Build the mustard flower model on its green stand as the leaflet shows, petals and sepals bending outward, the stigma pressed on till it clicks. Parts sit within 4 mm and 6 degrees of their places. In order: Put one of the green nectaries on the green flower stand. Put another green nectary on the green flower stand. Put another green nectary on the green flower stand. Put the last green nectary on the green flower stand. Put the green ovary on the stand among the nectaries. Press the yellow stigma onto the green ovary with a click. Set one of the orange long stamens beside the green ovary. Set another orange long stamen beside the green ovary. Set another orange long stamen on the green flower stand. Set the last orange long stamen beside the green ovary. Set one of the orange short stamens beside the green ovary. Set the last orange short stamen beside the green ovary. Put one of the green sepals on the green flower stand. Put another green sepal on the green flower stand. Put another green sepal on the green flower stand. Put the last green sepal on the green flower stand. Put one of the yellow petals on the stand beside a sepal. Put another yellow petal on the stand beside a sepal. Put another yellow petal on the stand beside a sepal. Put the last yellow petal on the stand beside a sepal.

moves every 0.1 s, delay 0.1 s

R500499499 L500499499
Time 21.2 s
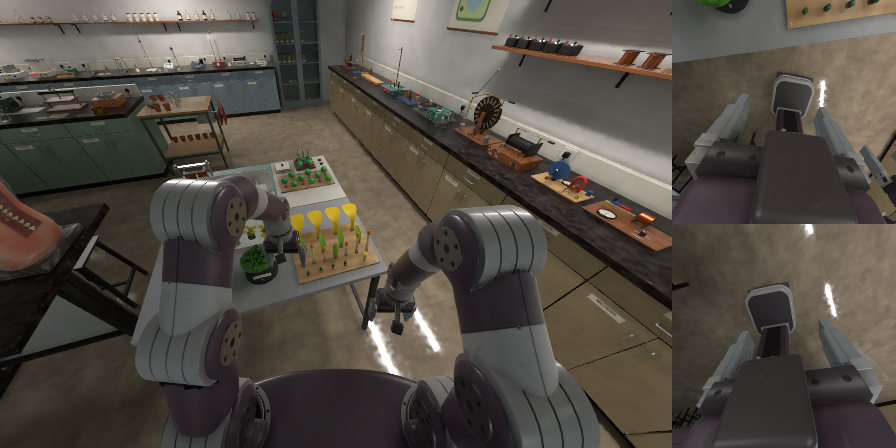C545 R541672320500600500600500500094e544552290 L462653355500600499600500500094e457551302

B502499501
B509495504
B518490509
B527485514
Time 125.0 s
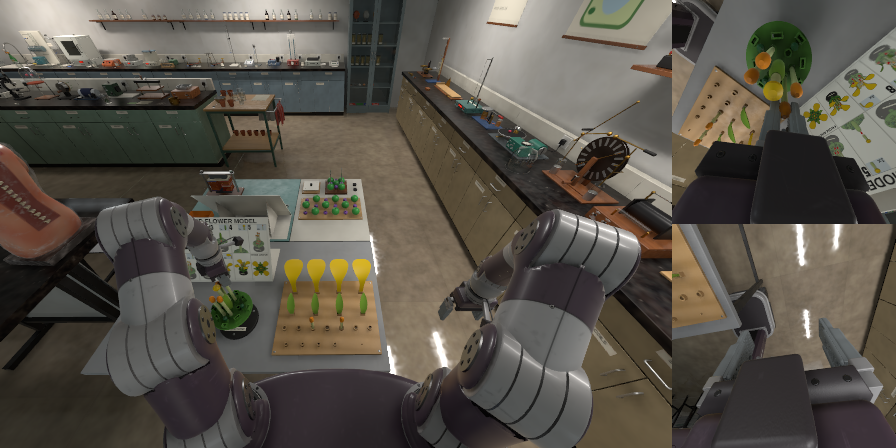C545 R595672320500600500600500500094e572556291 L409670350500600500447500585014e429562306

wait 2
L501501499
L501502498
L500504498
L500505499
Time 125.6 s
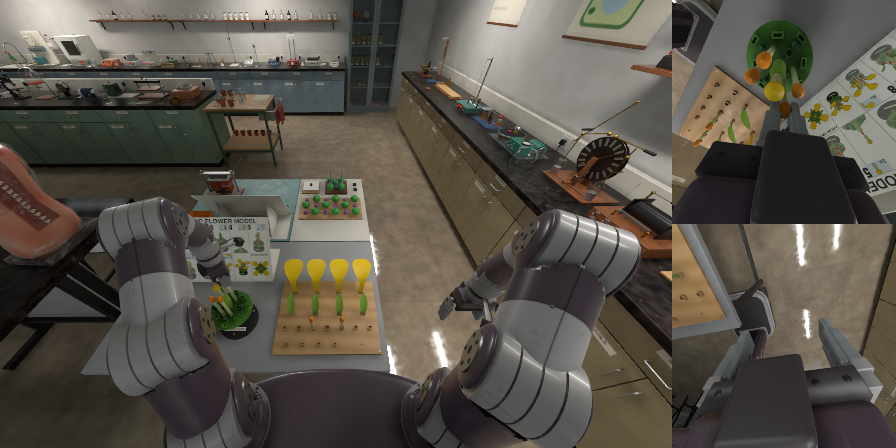C545 R595672320500600500600500500094e572556291 L409671350500600500447500585014e429563306

L500505499
L500505499
L500505499501500500500
L500505499
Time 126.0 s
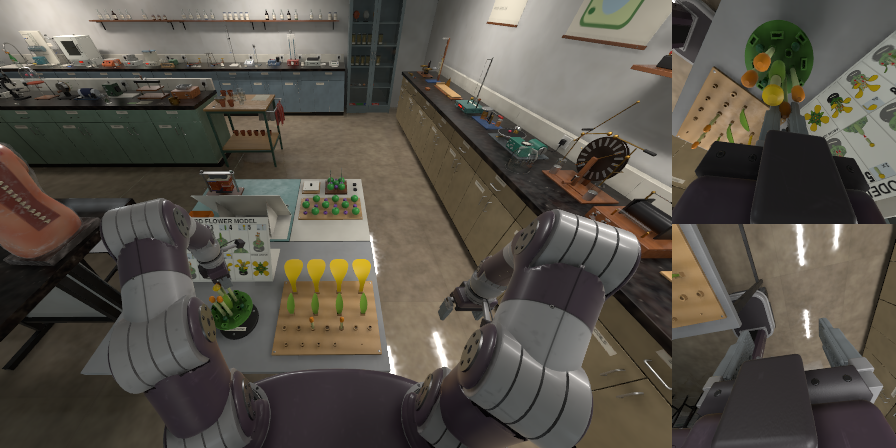C545 R595672320500600500600500500094e572556291 L409674350500600500447500585014e429564308

L500504499
L500503499
hold
hold
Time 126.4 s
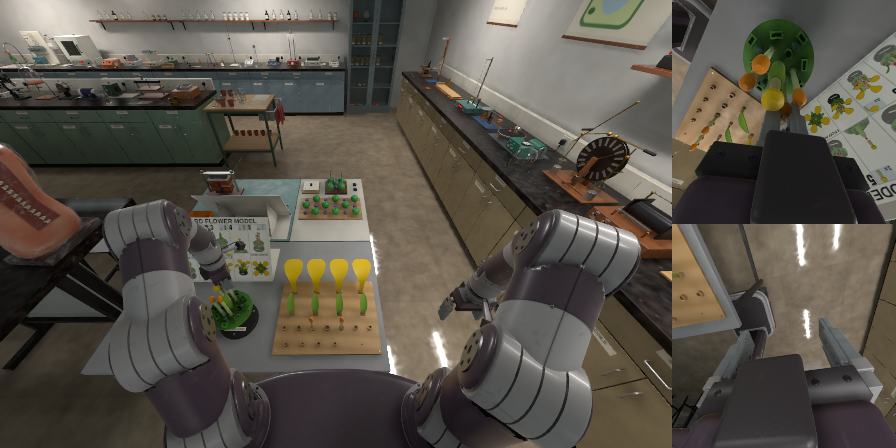C545 R595672320500600500600500500094e572556291 L409676350500600500447500585014e428565308

L500500499500500500510
L500500499500500500507
hold
hold
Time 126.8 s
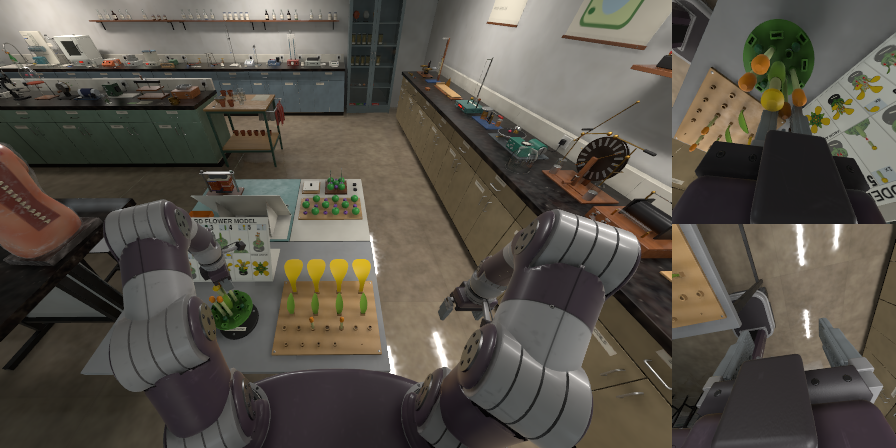C545 R595672320500600500600500500094e572556291 L409676350500600500447500585021e428565308

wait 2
L500488499
L502478499
L507477497500501500500
L515483495500502501500
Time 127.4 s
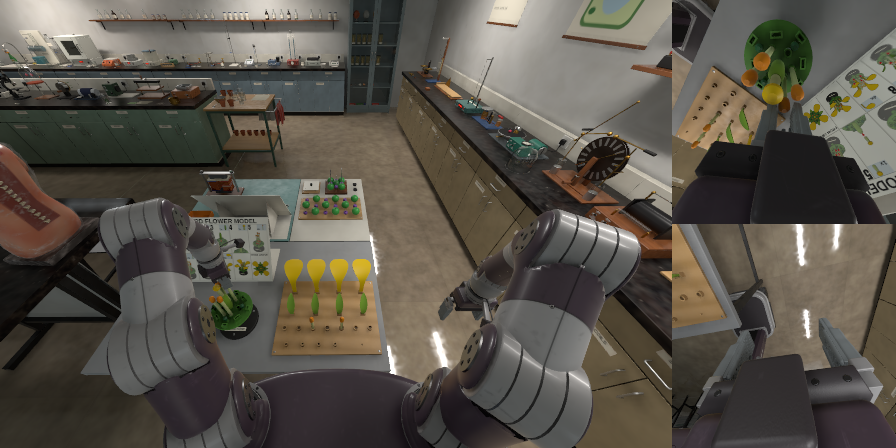C545 R595672320500600500600500500094e572556291 L409671350500600500447500585021e430563306

L530493491499506501500
L544502488498511502500
L553509486498516503500
L557512484498520504506
